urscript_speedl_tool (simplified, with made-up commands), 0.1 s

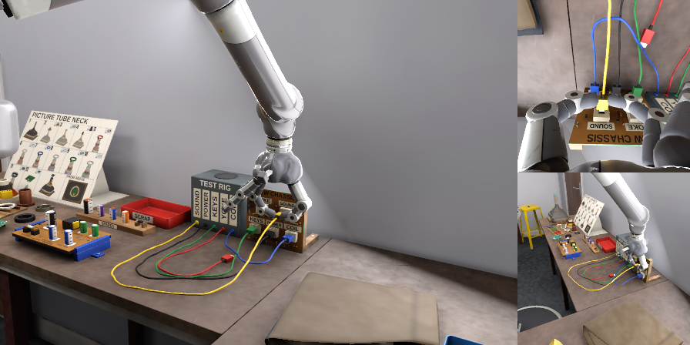R 58 367 1063, 3 99 12, -89 -2 46, 13, tips 0 -20 157, 30 126 155, 0 16 159, -30 127 155. Base. Camera 465, 1 23 97, 100 -3 0

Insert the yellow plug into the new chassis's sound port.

speedl(in_tool([-0.016, 0.005, 0.004, 0.00, 0.00, 0.00]), a=5)
rq_move(255)
set_thumb([0.000, 0.000, 0.000])
set_index([0.000, 0.000, 0.000])
set_middle([0.000, 0.000, 0.000])
set_ring([0.000, 0.000, 0.000])
set_base([0.000, 0.000, 0.00])
